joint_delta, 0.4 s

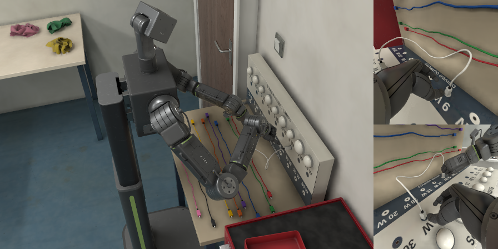R joints 29 36 -42 115 33 -70 -63, 532 -139 200, 72 -30 -63, 1 91 -42, 12, tips 13 22 104, 13 57 105, 5 37 62, -8 34 55, -18 33 49. L joints 29 26 -58 97 18 -55 -54, 531 69 85, 71 30 -64, -1 91 42, 11, tips 13 -23 104, 13 -56 106, 5 -36 62, -9 -34 55, -18 -33 50. Torso joints 845. Base. Camera -55 -1282 1440, 13 73 -67, 97 -23 -6

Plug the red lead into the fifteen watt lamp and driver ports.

R423482516565340468655499t500500500i499499500m500500500r500500499l500500500 L405507548584338452652501t500500500i500500499m500500500r500500501l500500500
